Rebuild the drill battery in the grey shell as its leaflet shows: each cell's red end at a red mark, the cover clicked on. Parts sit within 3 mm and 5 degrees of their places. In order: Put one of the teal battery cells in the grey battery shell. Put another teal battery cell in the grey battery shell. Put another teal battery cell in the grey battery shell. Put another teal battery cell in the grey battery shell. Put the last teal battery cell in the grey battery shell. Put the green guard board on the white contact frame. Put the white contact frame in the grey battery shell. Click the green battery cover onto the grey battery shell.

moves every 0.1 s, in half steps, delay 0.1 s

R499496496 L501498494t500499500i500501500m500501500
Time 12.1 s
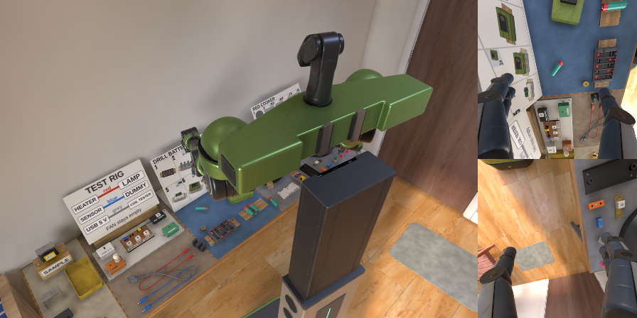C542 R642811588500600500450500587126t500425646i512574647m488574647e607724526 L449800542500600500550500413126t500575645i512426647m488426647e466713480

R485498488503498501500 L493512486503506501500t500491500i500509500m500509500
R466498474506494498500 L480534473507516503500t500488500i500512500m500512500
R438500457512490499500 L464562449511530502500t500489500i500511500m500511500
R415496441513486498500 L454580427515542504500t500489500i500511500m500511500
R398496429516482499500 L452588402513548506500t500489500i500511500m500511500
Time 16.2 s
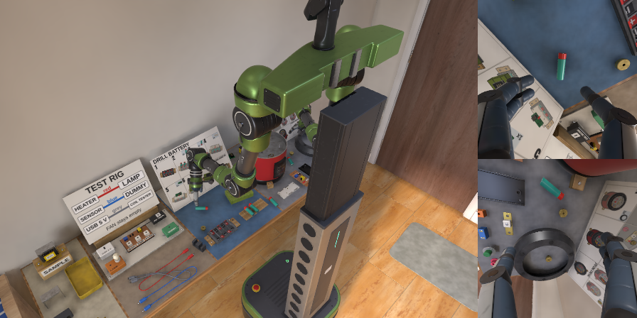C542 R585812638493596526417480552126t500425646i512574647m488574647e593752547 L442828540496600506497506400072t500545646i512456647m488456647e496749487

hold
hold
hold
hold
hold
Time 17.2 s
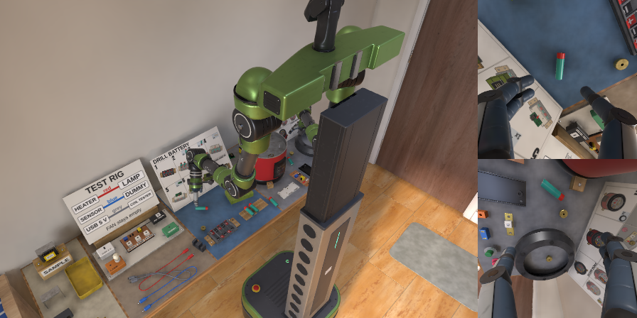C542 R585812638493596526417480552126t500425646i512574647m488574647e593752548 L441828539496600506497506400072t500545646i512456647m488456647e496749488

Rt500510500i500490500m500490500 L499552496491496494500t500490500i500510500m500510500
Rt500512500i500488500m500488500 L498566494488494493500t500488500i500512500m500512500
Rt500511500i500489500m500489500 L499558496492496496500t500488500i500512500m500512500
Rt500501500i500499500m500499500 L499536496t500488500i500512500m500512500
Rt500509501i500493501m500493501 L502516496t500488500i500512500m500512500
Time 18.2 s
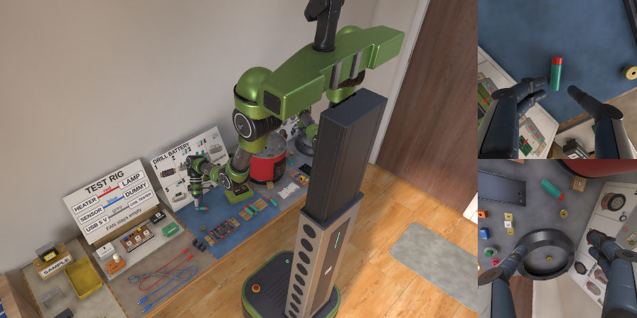C542 R585812638493596526417480552096t500443646i512557647m488557647e593752548 L441840538500600500500500400027t500522645i512478646m488478646e490746495

Lt500492498i500506499m500506499
Rt500496499 Lt500506502i500497501m500497501
hold
hold
hold
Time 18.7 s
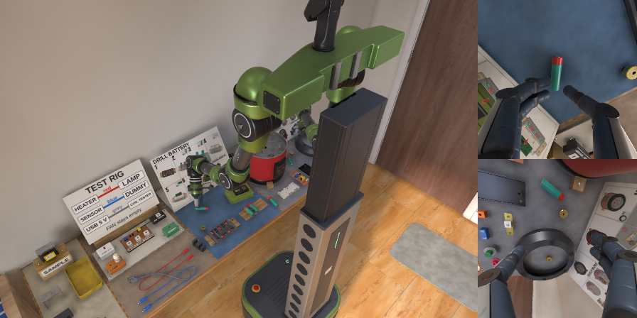C542 R585812638493596526417480552102t500440645i512559647m488559647e593752548 L441840538500600500500500400024t500521645i512480646m488480646e490746495

hold
R502498496
hold
hold
R501498497
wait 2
Rt500505500i500496500m500496500 L498516501
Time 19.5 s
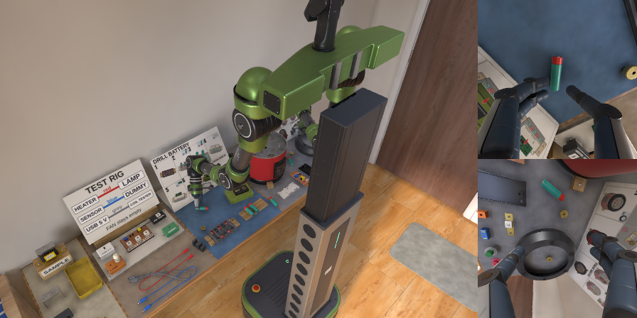C542 R585812637493596526417480552102t500440645i512559647m488559647e593752548 L441840538500600500500500400026t500522645i512479646m488479646e490746495

L498534504
Rt500505500i500495500m500495500 L498544504
Ri500498500m500498500 L501540502
Rt500509501i500493501m500493501 L502524499500500500500
Rt500503500i500498500m500498500
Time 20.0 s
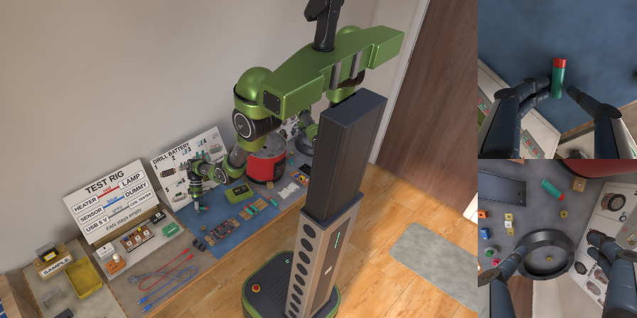C542 R585812638493596526417480552090t500447646i512554647m488554647e593752548 L441847539500600500500500400026t500522645i512479646m488479646e486743501

Rt500499500
Lt500497500i500503500m500503500
Lt500496500i500504500m500504500
Lt500496500
Lt500496500i500504500m500504500
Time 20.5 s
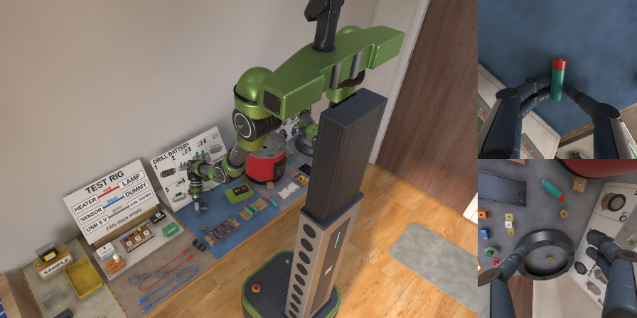C542 R585812637493596526417480552089t500446646i512552647m488552647e593752548 L441848539500600500500500400020t500519645i512483646m488483646e486743501

Lt500496500i500504500m500504500
Lt500496500i500504500m500504500
Lt500500501i500499500m500499500
Lt500493497i500505498m500505498
Lt500485493i500511496m500511496
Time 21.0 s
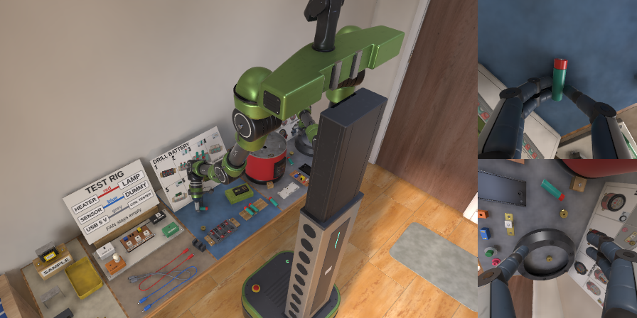C542 R585812637493596526417480552089t500446646i512553647m488553647e593752548 L441848539500600500500500400015t500517646i512485646m488484646e486743501

Lt500479489i500516493m500516493
Lt500481491
Li500516493m500516493
Lt500483492
hold
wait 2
